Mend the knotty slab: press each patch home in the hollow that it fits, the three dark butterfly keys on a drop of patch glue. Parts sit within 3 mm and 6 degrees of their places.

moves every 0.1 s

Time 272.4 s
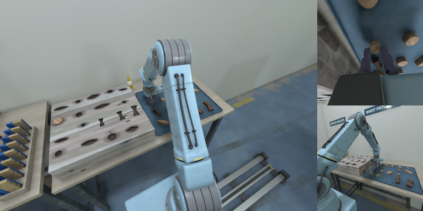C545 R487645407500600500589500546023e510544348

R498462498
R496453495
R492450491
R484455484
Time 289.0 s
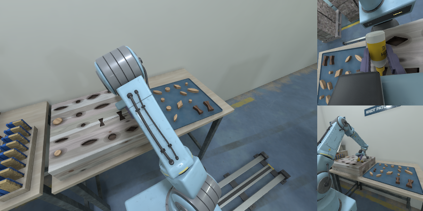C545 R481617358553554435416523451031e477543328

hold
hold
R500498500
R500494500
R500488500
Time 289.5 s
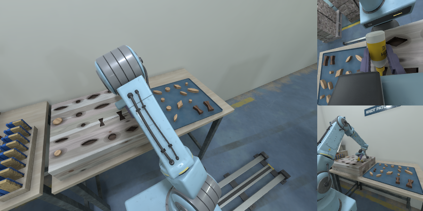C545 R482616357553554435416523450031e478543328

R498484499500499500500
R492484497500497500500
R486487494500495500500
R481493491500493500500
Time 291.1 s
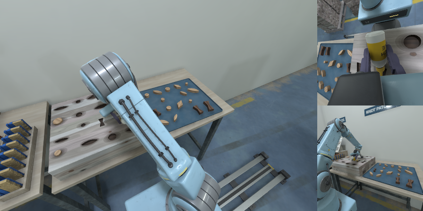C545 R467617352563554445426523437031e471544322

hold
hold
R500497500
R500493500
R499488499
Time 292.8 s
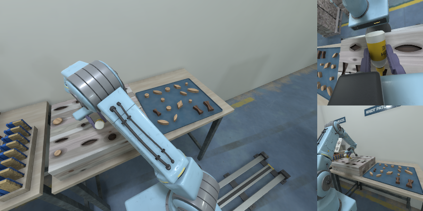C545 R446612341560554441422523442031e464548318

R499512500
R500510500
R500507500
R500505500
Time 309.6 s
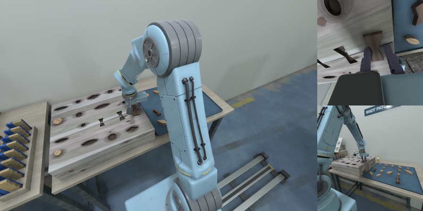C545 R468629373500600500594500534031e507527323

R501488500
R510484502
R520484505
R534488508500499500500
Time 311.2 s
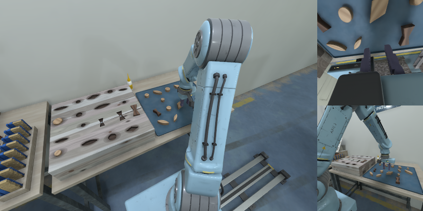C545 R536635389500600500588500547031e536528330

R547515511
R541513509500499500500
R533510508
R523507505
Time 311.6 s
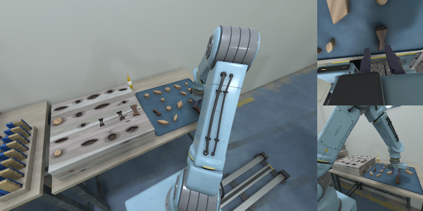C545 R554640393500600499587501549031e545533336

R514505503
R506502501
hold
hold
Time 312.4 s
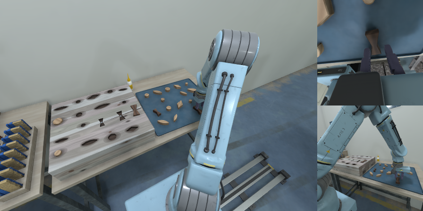C545 R558647394500600500587500549031e547536339

R500511500
R501507500
R502503501
R503500501
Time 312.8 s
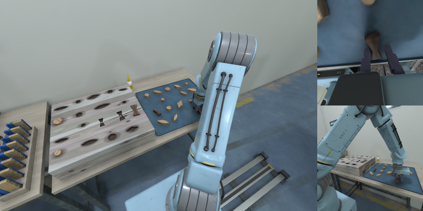C545 R558650394500600500587500549031e548538342

R502500501
hold
R500500500500500500469
hold
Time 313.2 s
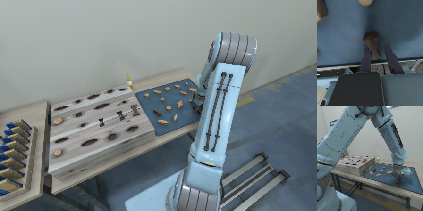C545 R558650394500600500587500549027e548538342

hold
hold
hold
hold
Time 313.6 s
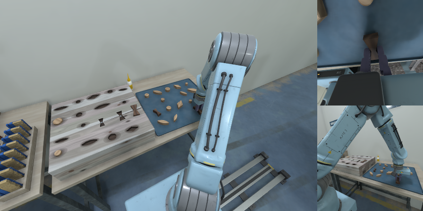C545 R558650394500600500587500549015e548538341

hold
hold
R500494500
R499487500
R497478499
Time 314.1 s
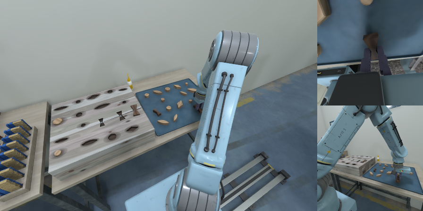C545 R558646394500600500587500549015e548537340

R492471498
R479469495
R465473491
R457479488
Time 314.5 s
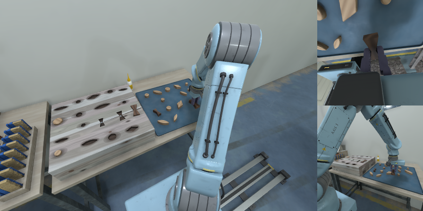C545 R550635392500600500587500549015e542530332

R453482487
R450483487
R450483487
R452484487
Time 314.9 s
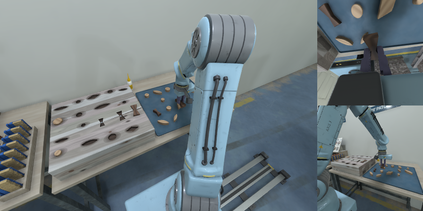C545 R529627386500600500587500549015e532524323

R453484486
R451484486500499501500
R450485486
R450488487
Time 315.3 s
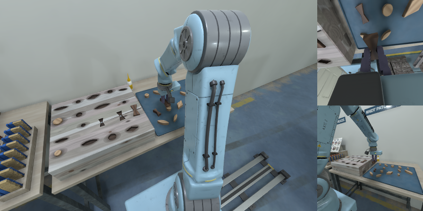C545 R505620379500600500587500549015e525521317

R449491486e488499494
R449495486
R449498486
R449501486
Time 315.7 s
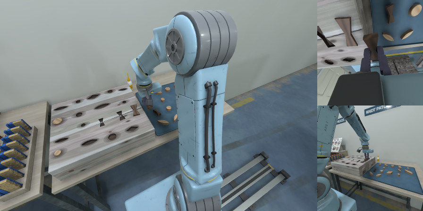C545 R483618373500600500587500549015e518521315

R450502486
R450503486
R451503486
R458503488
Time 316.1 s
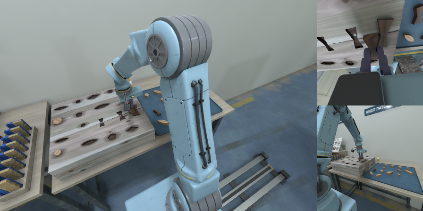C545 R464619368500600500587500549015e510523317

R466502491
R477501494
R486501496
R494500498
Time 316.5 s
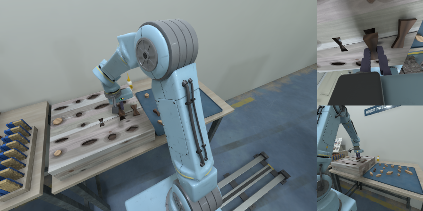C545 R453619365500600500587500549015e504525318

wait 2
R500500500
R500501500
R500507500
R500514499
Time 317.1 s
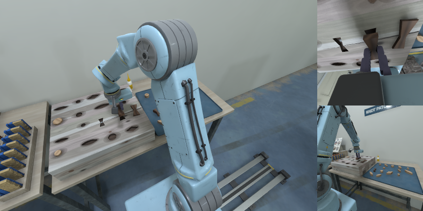C545 R453621365500600500587500549015e504526319

R500514499
R500511499501500499500
R500509500
R500509500
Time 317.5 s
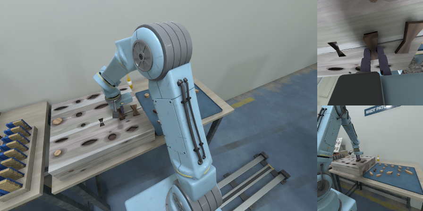C545 R453625364501600501587499550015e502527321

R500510501
R500511500
R500507500
hold
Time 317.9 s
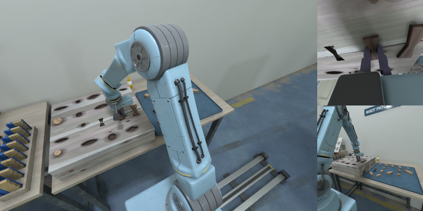C545 R453629364501600501587499550015e501528322

hold
R500502500
R500501500500500500513
R500500500
hold
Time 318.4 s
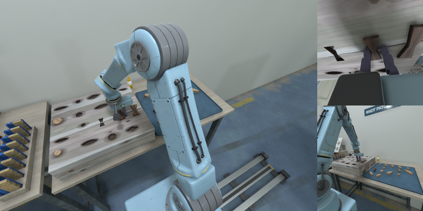C545 R453629364501600501587499550028e501528322

hold
hold
R499500499
R498499499
R498499499
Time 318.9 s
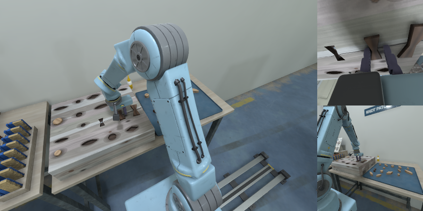C545 R452629364501600501587499550028e501528322

hold
hold
hold
R500495500
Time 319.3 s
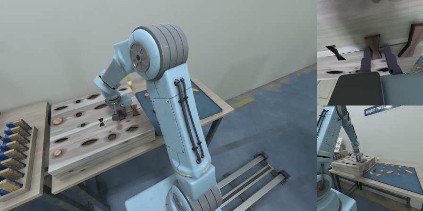C545 R452628364501600501587499550028e501528322

R502489500
R508485504
R517485510499499500500
R529488516499498500500
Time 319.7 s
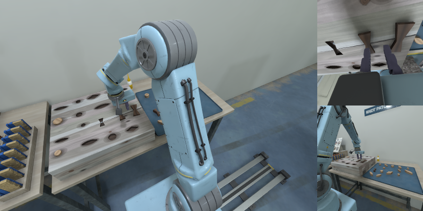C545 R456623366501600501587499550028e504526320

R539493521500497500500
R545497524500495500500
R545499524500494500500
R542501523500495500500
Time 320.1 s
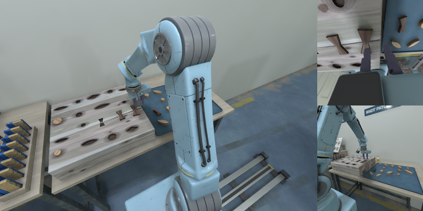C545 R476621377500600500582499557028e513524321

R540504521500496500500
R535510518500496500500
R531517516500496500500
R525524514500496500500
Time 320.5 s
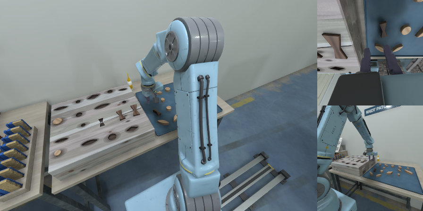C545 R490626384500600500579500562028e518526325

R521530511500496500500e509511522
R515531508e507512522
R511529506500499500500
R506522504
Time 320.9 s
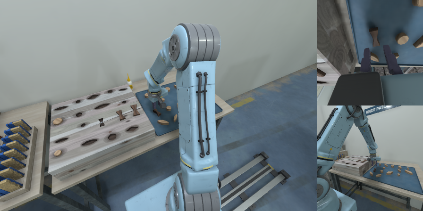C545 R496639388500600500577501564028e521531334

R503513502
R501505500
hold
R500500500
hold
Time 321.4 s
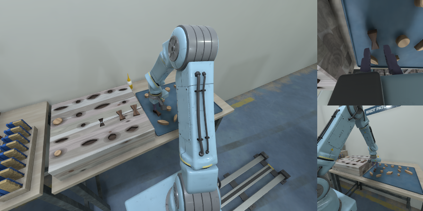C545 R497641388500600500577500564028e521532337

R500502500
R500508500
R501514500
R501516500
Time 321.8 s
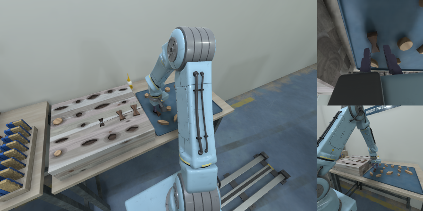C545 R497646388500600500577500564028e521534339

R500514500
R500511501
R501507501
R502503501
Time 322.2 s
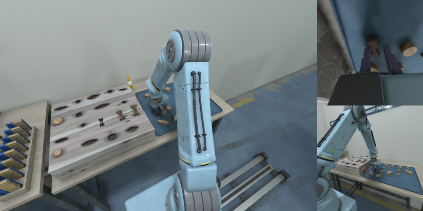C545 R497650388500600500577500564028e520536342

R502501502
hold
hold
R500500500500500500471
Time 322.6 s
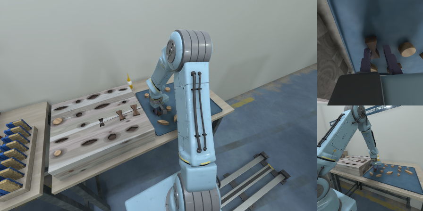C545 R498650389500600500577500564028e520536342

hold
hold
hold
hold
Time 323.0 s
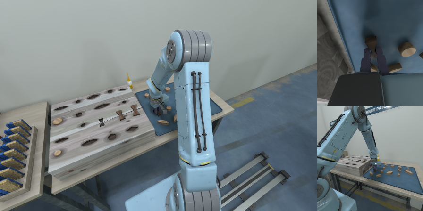C545 R498650389500600500577500564013e520536342

hold
hold
hold
R500494500
R500486499
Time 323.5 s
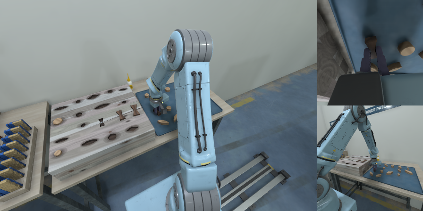C545 R498648389500600500577500564013e520536341

R499474499
R498463499
R496455498500501500500
R493452496500502500500
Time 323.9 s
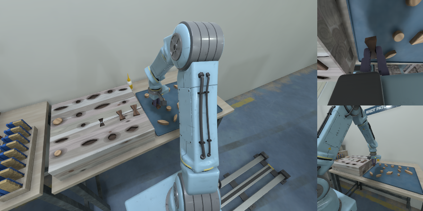C545 R496631388500600500578500563013e522529332

R486458493500503500500
R478465489500504500500
R468478484499505500500
R461488480499505500500
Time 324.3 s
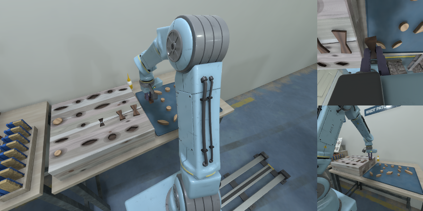C545 R485618382500600500581500558013e519524322

R455496477499505500500
R453500475500505500500
R452502475500505500500
R453502476500505500500
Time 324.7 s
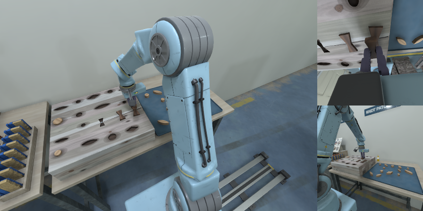C545 R465618372501600500586499552013e511524319

R453502476500505501500
R452502475500505501500
R453502476500505500500
R455502477499504500500
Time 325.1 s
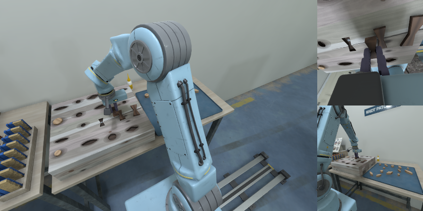C545 R445619361501600500589499545013e501526318

R461502479
R468501483500501500500
R478501488
R487501493
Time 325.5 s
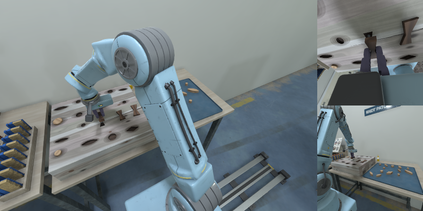C545 R433620355501600500590499544013e494529318

R495500497
R498500499
hold
hold
R500507500500500501500
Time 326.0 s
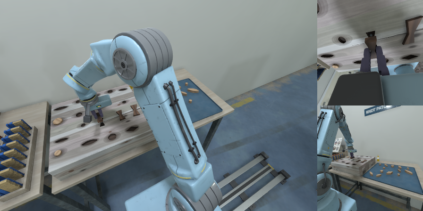C545 R432620354500600500590500544013e493529318

R500514499
R500514499
R500510499e500503505
R500509500
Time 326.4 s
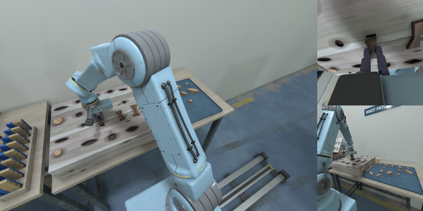C545 R432625354500600500590500544013e492530320

R500509501501500500500
R500510500
R500511500
R500508500
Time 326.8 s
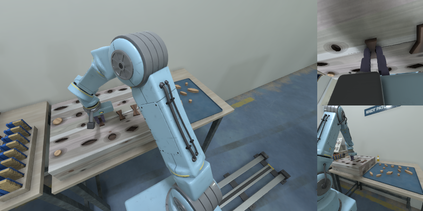C545 R432629354500600501590500544013e491531321

hold
hold
R500502500
R500501500500500500513
R500500500
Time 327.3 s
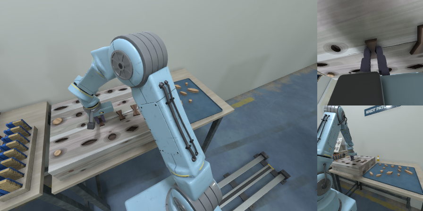C545 R432629354500600501590500544016e491531321

hold
hold
hold
R499499499
R498499499
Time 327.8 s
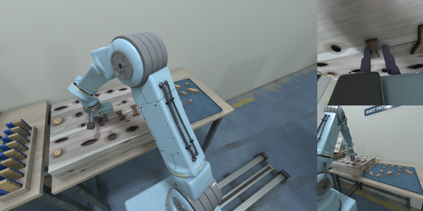C545 R432629354500600501590500544026e491531321

R498499499
hold
hold
R500494500
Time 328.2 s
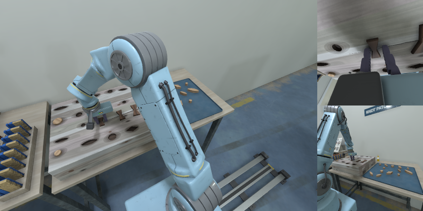C545 R432629354500600501590500544026e490531321

R501488501500500500517
R510484505
R521484511
R534488517
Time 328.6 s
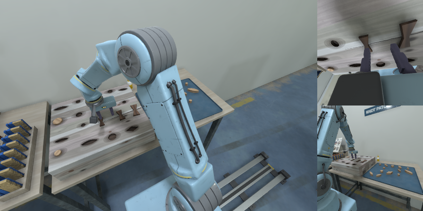C545 R438622357499600501590500544043e495529319

R542494522
R547497525
R547499525499499500500
R549500525
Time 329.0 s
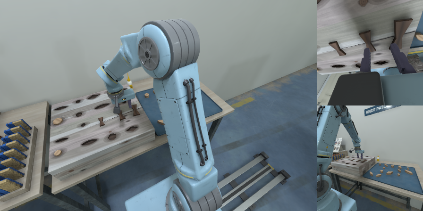C545 R455621366499600500590500544043e505525319

R547501524
R547500524
R548500525
R548504525500499499500
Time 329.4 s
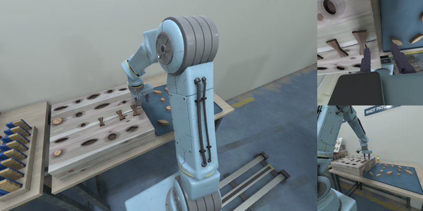C545 R478621378499600500589501545043e514524321

R548509525
R546516524
R543521522
R540527521
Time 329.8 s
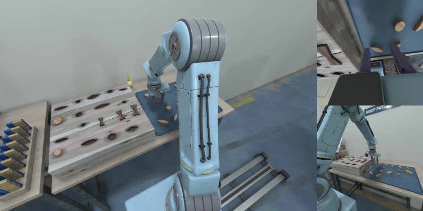C545 R498629388500600500589501545043e521527328

R537530519501499499500
R532528516
R526523513e514512519
R517515509
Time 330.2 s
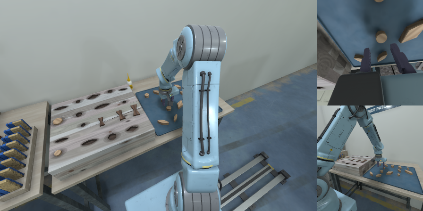C545 R509639394500600500589500546043e526532337

R511509506
R505504502
hold
R500500500
hold
